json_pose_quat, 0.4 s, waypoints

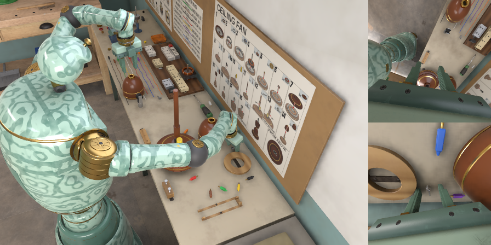R 674 -217 15, 30 2 -95, -4 100 0, 42. L 402 176 342, -1 2 -100, 100 -3 -1, 42. Base. Camera -77 -864 1103, 42 58 -70, 80 -59 -1
{"right": {"position": [0.674, -0.217, 0.015], "rotation": [0.154, -0.021, 0.988, 0.005], "gripper": 0.042}, "left": {"position": [0.402, 0.176, 0.342], "rotation": [0.011, -0.716, -0.698, -0.005], "gripper": 0.042}, "base": [0.000, 0.000, 0.000]}

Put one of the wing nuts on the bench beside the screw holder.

{"right": {"position": [0.674, -0.217, 0.021]}}
